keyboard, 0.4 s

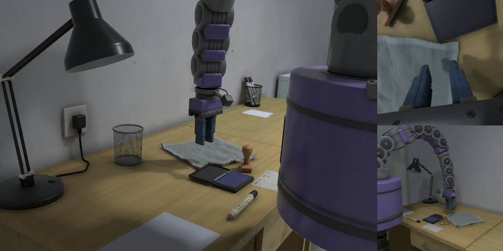R 60 337 1083, 0 100 0, -69 0 -72, 29. Camera 1172, 1 27 96, 100 -4 0

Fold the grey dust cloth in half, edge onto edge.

> a24 f6 s15 e13 z3
